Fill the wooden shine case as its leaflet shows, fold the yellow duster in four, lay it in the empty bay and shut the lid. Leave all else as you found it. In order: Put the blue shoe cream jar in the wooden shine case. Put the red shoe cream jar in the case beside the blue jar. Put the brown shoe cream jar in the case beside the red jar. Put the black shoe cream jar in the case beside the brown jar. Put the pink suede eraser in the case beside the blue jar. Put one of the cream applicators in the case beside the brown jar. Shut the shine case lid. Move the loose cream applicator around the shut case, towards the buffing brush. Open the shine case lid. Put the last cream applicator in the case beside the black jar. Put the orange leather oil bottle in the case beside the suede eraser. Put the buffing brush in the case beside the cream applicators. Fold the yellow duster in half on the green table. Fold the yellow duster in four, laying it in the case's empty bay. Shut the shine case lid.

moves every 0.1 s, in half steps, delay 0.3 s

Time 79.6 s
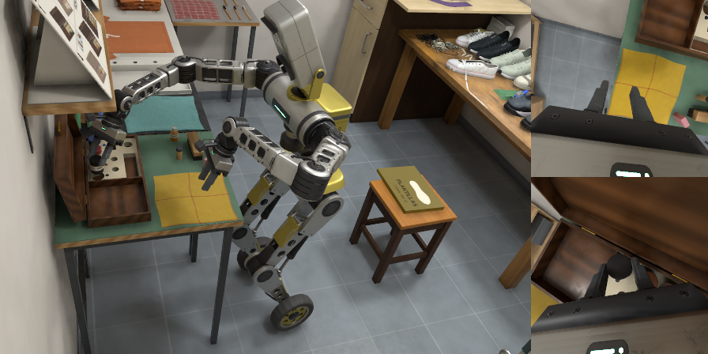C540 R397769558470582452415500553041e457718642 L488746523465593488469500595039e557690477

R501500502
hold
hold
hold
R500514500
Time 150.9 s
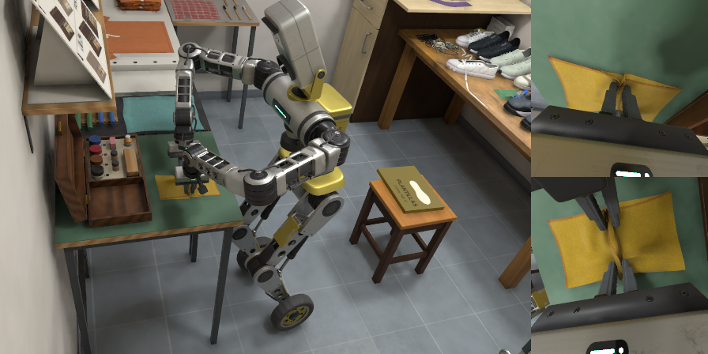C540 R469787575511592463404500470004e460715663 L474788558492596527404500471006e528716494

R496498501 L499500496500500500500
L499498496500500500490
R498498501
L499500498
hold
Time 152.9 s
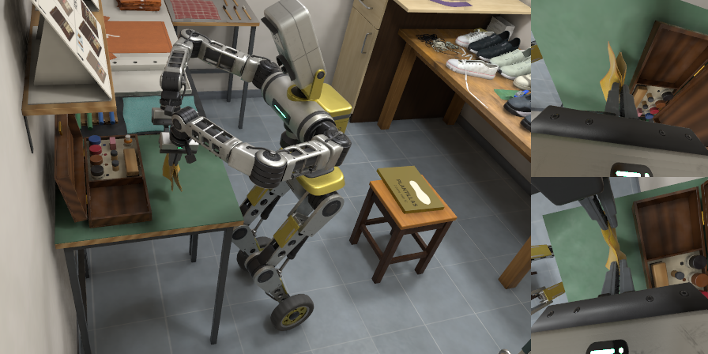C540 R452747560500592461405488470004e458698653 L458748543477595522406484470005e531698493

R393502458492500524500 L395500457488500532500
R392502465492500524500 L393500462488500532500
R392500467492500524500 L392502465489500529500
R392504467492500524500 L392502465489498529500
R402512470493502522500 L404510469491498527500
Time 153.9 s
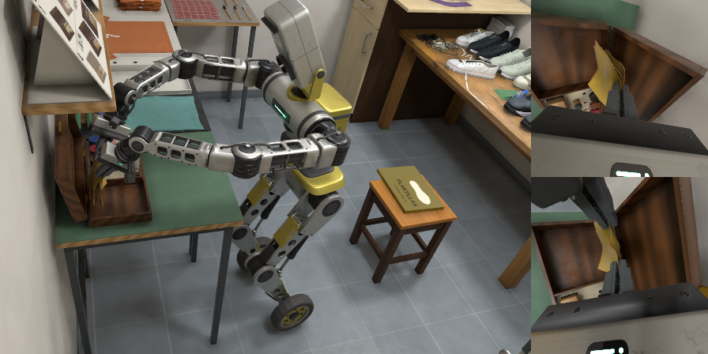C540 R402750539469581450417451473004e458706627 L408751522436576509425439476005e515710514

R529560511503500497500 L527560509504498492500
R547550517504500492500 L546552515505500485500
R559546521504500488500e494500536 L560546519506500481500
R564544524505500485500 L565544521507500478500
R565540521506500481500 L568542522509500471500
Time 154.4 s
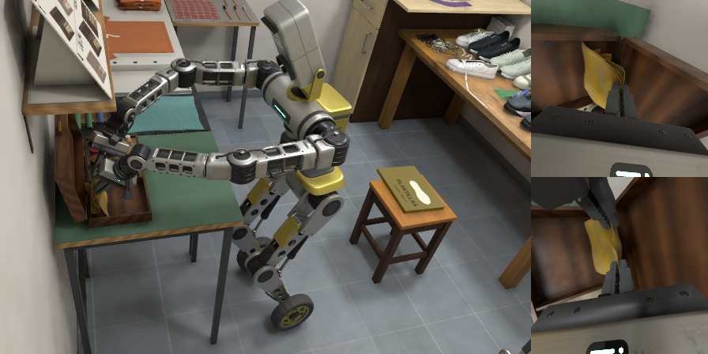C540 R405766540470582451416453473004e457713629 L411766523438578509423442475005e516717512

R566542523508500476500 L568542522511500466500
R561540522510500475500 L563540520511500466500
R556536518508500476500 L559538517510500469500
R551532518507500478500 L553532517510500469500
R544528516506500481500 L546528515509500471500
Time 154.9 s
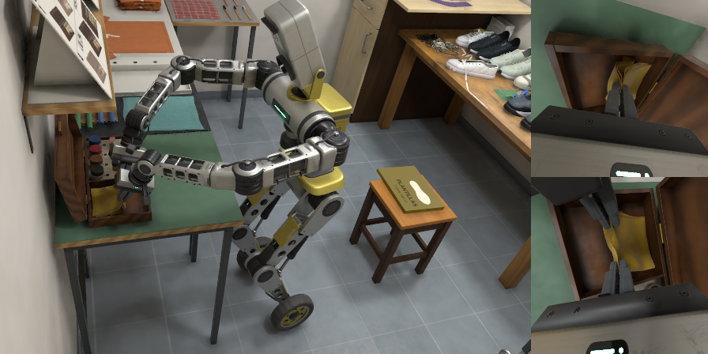C540 R423777546486589456409471470004e457715636 L428778529460590516411466471004e520719505

R525514510 L527516509505500483500
R508504504 L510504503
R500500500502500499500
hold
hold
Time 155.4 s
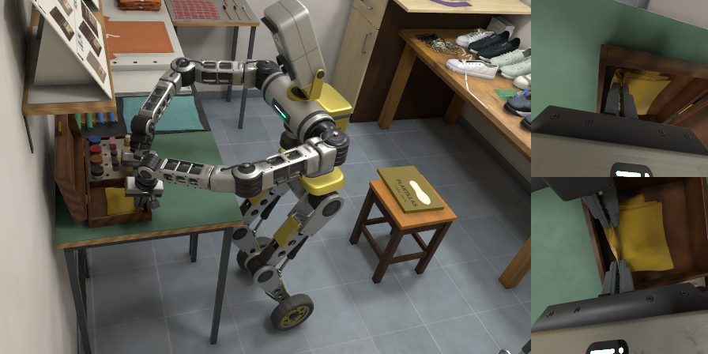C540 R432783549497591459406484470004e457717638 L437783532477595521406484469004e520720506

hold
hold
R498500501500500500514 L500500500500500500514
hold
R500500500
hold
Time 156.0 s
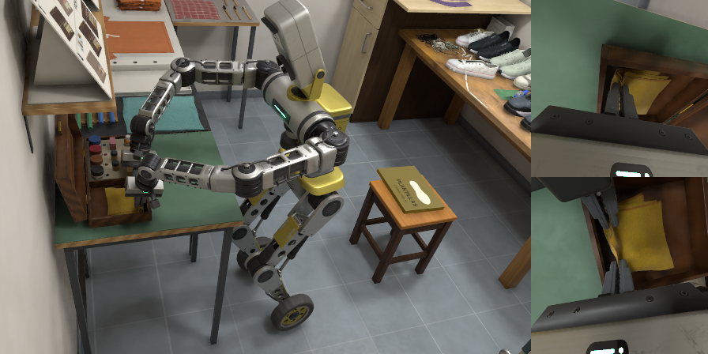C540 R432783549497592460406484470018e457717637 L437783532477595521406484469007e520720506

hold
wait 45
R501484504 L501486497
R502458510 L504456494
R497434516498502501500 L510434488498502501500
R492426520499504503500 L516430479492506503500
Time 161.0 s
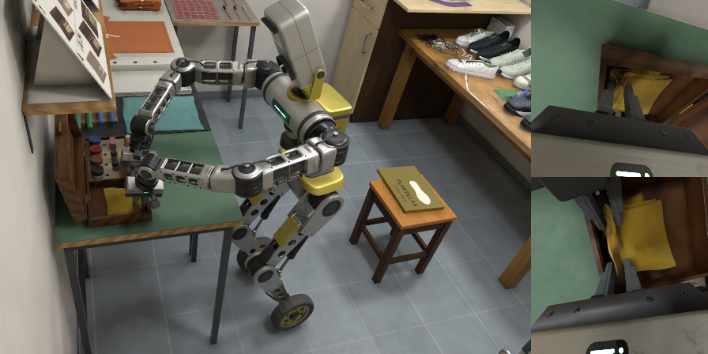C540 R432782549498592460406484470018e457716638 L437782532477595521406484469018e520720506

R481428524496518508500 L517438466482514509540
R467432527491538516500 L518452455466524519540
R458436530489550523540 L520464450458530524530e539454456
R452436532488554526540 L521466448453532523500e544454458
R448436527485554524533 L525466451453532523500e544456463
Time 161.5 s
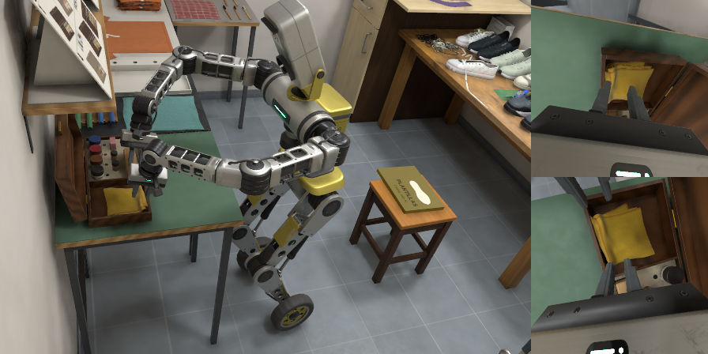C540 R428763555485589458404477485018e457707647 L441766524471595510405473482058e526709497

R444438520483554523500 L527466463455532523500e546466464
R445444513477552519500 L527470475458534519500e539470473
R452452503467548514500 L527474486457540511500
R454458496459544511500 L528476494457544505500
R454462489455542510500e498506494 L530478500458544502500
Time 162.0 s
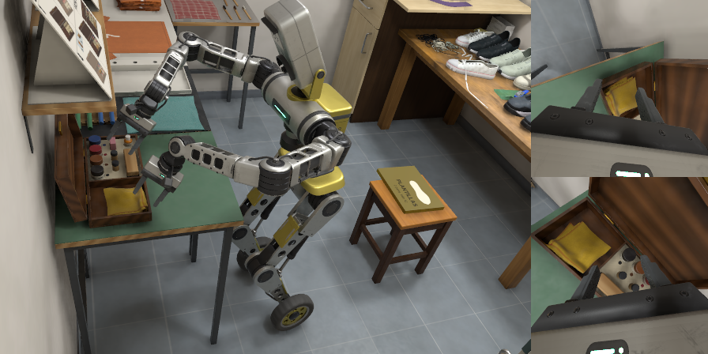C540 R414746561446576463416459536072e458699652 L448757513450585484415455527060e538698487

R452462485455540510500 L531480504458544502500
R451462484455540510500 L531478510456544503500
R453464487455542510500 L533478514456544503500
R457468488455542510500 L533478516458542502500
R458468490460536508500 L531480514463540503500e529478492
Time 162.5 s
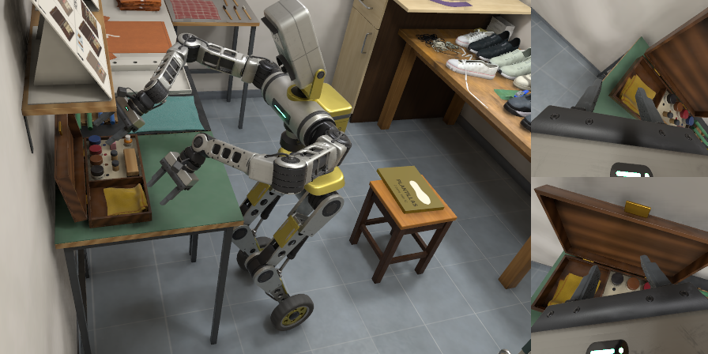C540 R401735559425553462443476579072e458701650 L456750513437573475439473574060e546692483

R457468488472524506500 L526484512467534503500e525482493
R455470487484514504500 L518488508477522502500e518488496
R454472485 L508496504490510502500e506494500
R464480490498502501500
R483490495
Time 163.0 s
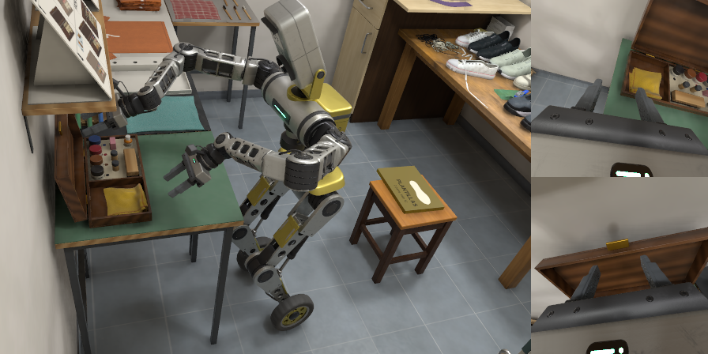C540 R389727555412538471469499595072e457705641 L464745517426563476468499595060e552687481

L500500500
hold
hold
R500500500
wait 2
R480512492
R461524486
R456528484
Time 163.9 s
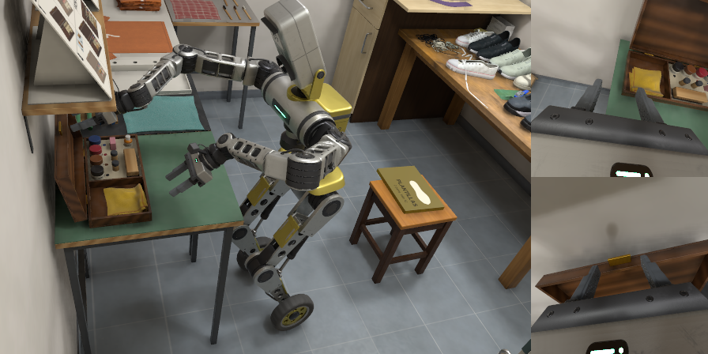C540 R384724554412537472469500595072e457704637 L464745517426563476469500595060e552687481

R461522486
R478512493
hold
R500500500
hold
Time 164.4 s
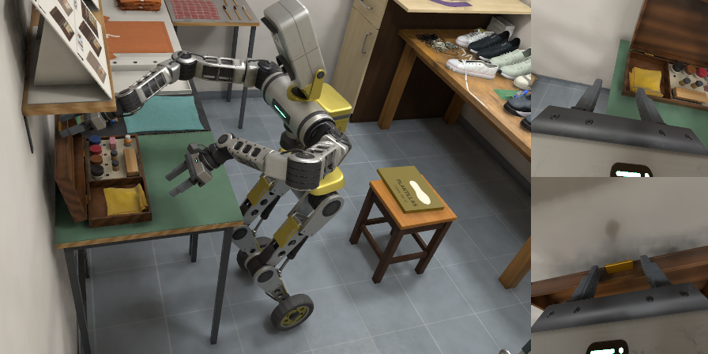C540 R375729551412537472470500595072e458708630 L464745517426563476469500595060e552687481

R500500500500500500472
hold
hold
hold
R505500502
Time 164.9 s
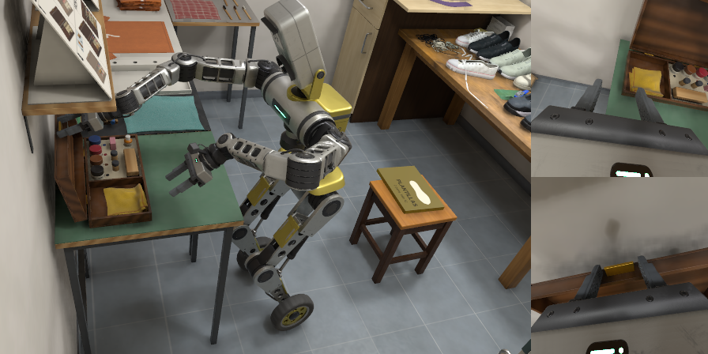C540 R375730550412537471469500595049e458708630 L464745517426563476469500595060e552687481

R532496512502500495492
R563492522503500490500e496478546
R587498530504500488500
R601506533505500485500
R607520536505500483500
R604532535507500483500e502494546
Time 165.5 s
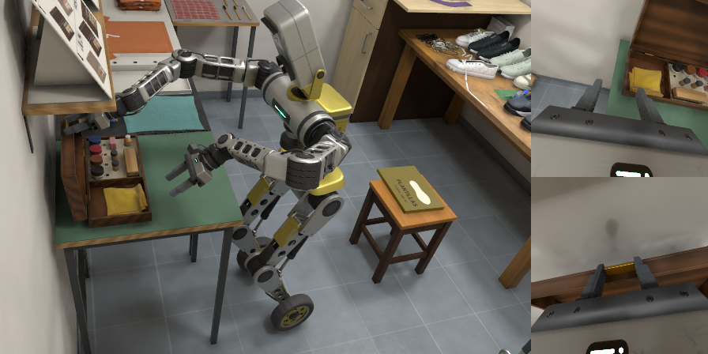C540 R384728553413540472469500595050e457705638 L464745517426563476469500595060e552687481

R600546534507500483500e502502533
R594556532505500483500e501510527
R587568530505500485500e501518519
R580578526505500485500e500524511
R568586522505500485500e499526504
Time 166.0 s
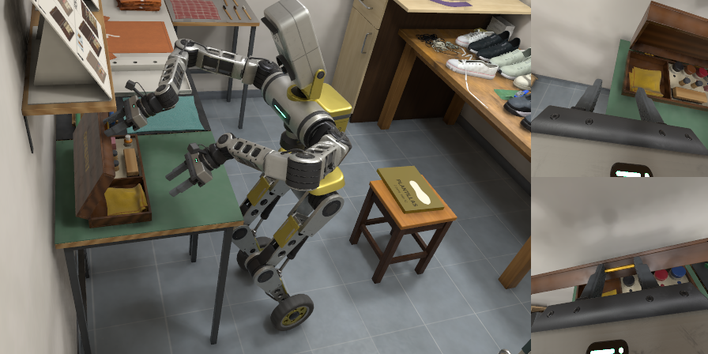C540 R412736563419552473469500595050e457705650 L464745516426563476469500595060e552687481

R558586519505500485500e499532503
R541576513504500488500e500534500
R527560509505500490500e501528496
R519552506503500490500e501520496
R515548505502500493500
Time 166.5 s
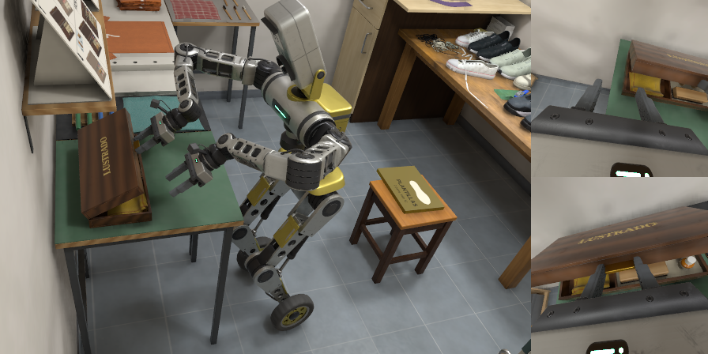C540 R431757569426562476469500595050e457713652 L464746516426563476469500595060e552687481

R512542504502500495500
R510538503502500495500
R507534502502500495500
R507532502502500495500
R504520501502500495500
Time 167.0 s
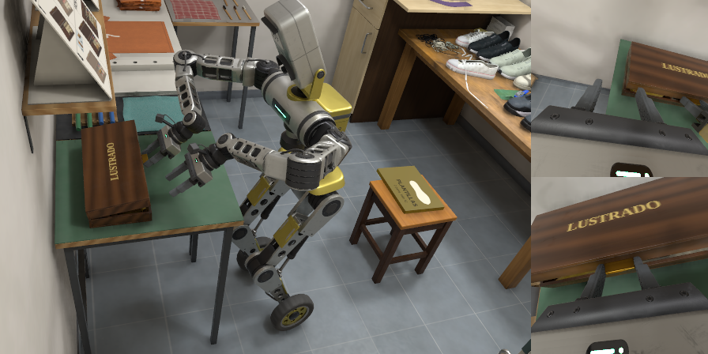C540 R435770570429567477469500595050e457718651 L464746517426563476469500595060e552687481

hold
hold
R502498499501500497516
hold
R500498500500500500500
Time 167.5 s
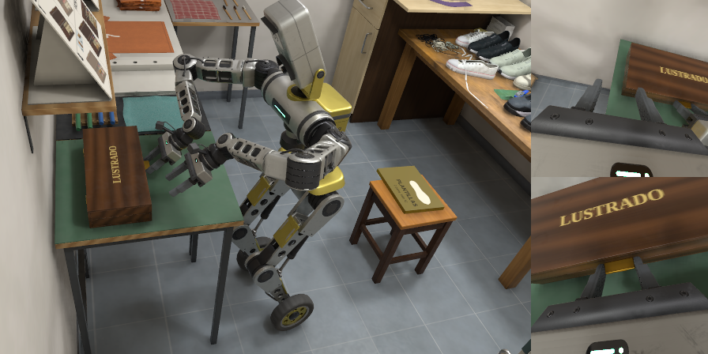C540 R436776570431569477469500595050e457721651 L464745517426563476469500595060e552687481

hold
R501498502
R510478505
R522456507
R529442509e499470503
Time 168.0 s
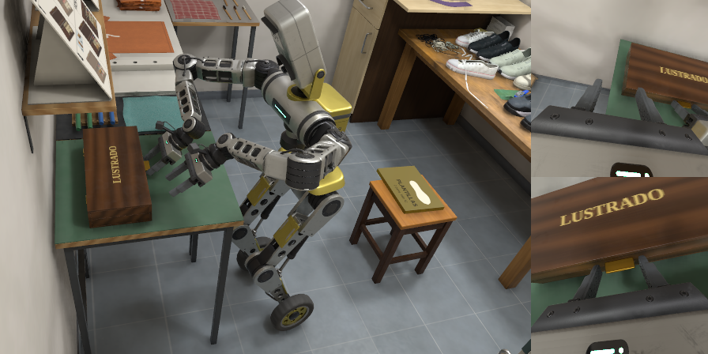C540 R436775571432569478469500595066e457720651 L464745517426563476469500595060e552687481

R531438510e499464498
R531434510
R531436510
R526444508
R519458506
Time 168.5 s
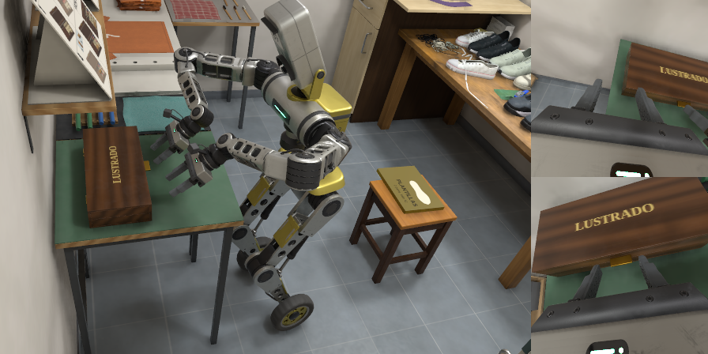C540 R444760573431569477469500595066e457713653 L464746517426563476469500595060e552687481

R510476503
R503492501
hold
hold
hold
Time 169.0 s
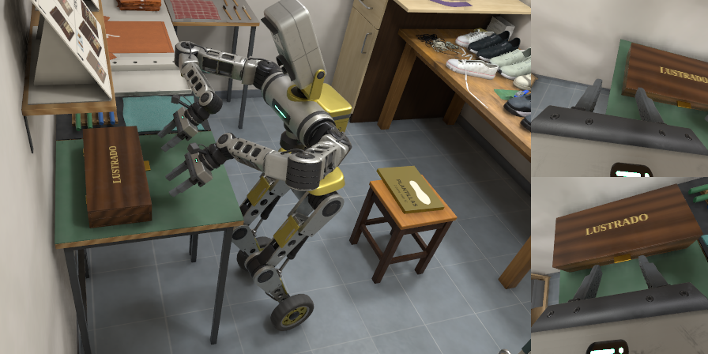C540 R448751574432569478469500595066e457709653 L464745517426563476469500595060e553687481

hold
hold
hold
hold
hold
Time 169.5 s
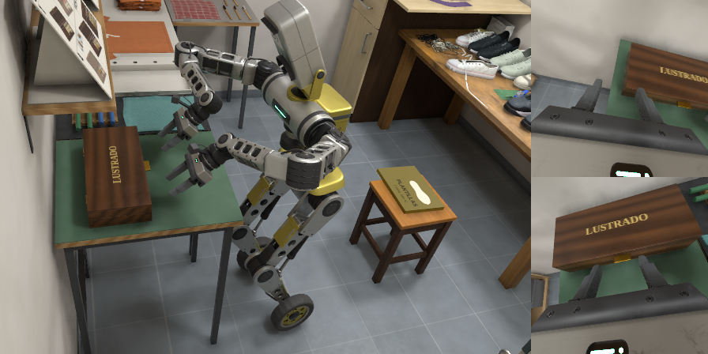C540 R448751574432569478469500595066e457709653 L464745517426563476469500595060e553687481

hold
hold
hold
hold
hold
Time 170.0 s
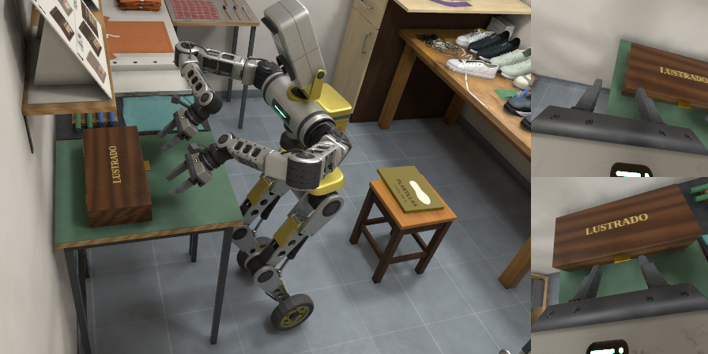C540 R448751574432569478469500595066e457709653 L464745517426563476469500595060e553687481

done
